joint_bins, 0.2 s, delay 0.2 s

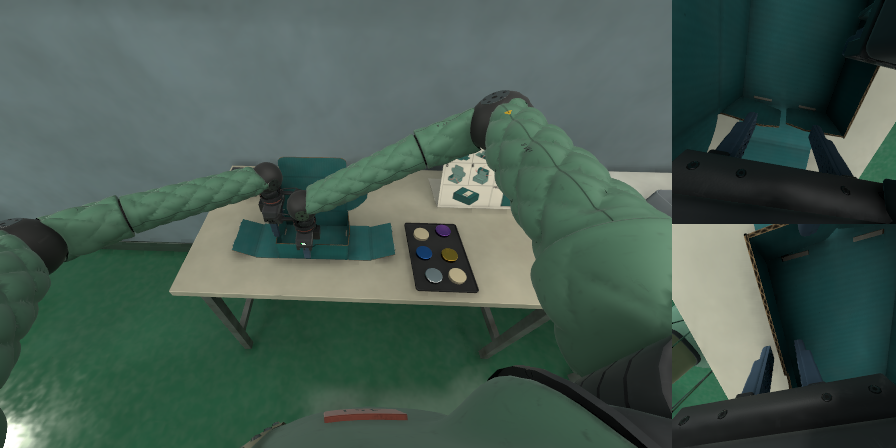R joints 86 27 -119 104 78 -61 5, 668 -34 831, -2 1 -100, 97 -24 -2, 29. L joints 69 30 -89 94 70 -81 -39, 771 52 869, 1 0 -100, -97 25 -1, 69. Torso joints 796. Base. Head -12 48. Camera 139 -16 1553, 65 -14 -75, -21 -98 0

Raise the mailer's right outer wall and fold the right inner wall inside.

133 131 130 135 127 124 133 69 128 128 128 128 128 128 128 162 128 128 128 128 128 128
